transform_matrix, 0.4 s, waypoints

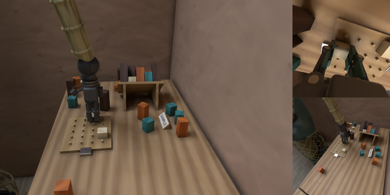R 629 -234 44, 1 1 -100, -43 -90 -1, 37. Base. Camera 335 -1075 591, 50 73 -47, 83 -55 3
matrix: 0.904 -0.427 0.008 0.629 -0.427 -0.904 0.006 -0.234 0.005 -0.009 -1.000 0.044; gripper: 0.037
base: 0.000 0.000 0.000

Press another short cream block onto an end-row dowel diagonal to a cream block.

matrix: 0.900 -0.436 0.007 0.629 -0.436 -0.900 0.004 -0.234 0.004 -0.007 -1.000 0.048; gripper: 0.050
